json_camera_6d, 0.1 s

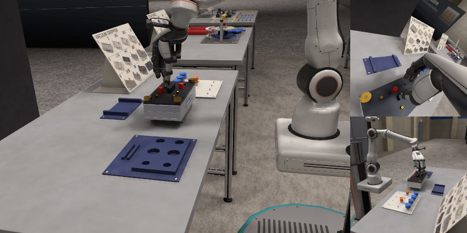R -40 -152 1265, 0 92 39, -38 -37 85, 36, tips 21 37 177, 33 95 178, 9 95 178, -14 57 93, -30 56 84. Base. Camera 468, -4 -93 -37
{"arm": {"position": [-0.040, -0.152, 1.265], "rotation": [-0.923, 0.149, -0.355, -0.385, -0.365, 0.848], "gripper": 0.036, "thumb": [0.021, 0.037, 0.177], "index": [0.033, 0.095, 0.178], "middle": [0.009, 0.095, 0.178], "ring": [-0.014, 0.057, 0.093], "little": [-0.030, 0.056, 0.084]}, "base": [0.000, 0.000, 0.000]}

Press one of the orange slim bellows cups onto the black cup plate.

{"arm": {"position": [-0.018, -0.171, 1.308], "rotation": [-0.956, 0.119, -0.269, -0.294, -0.370, 0.881], "gripper": 0.037, "thumb": [0.021, 0.037, 0.177], "index": [0.033, 0.095, 0.178], "middle": [0.009, 0.096, 0.178], "ring": [-0.014, 0.056, 0.093], "little": [-0.030, 0.056, 0.085]}, "base": [0.000, 0.000, 0.000]}
